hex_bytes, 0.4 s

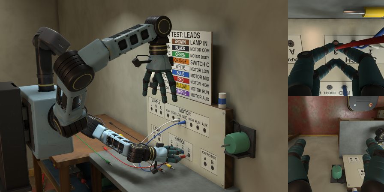R 42 248 1201, 0 100 0, -47 0 88, 112, tips 19 -66 131, 19 66 131, -19 66 131, -19 -66 131. L 138 611 1617, 87 21 45, -46 -1 89, 1, tips 18 8 130, 19 -9 130, -19 -4 130, -19 5 130. Base. Camera 691, -1 20 98, 100 3 0

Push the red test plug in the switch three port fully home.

8008008008008008000008008008008008008008008008008008008007D27EF85D800800800FFF800800800800800800800800800800800800800800800
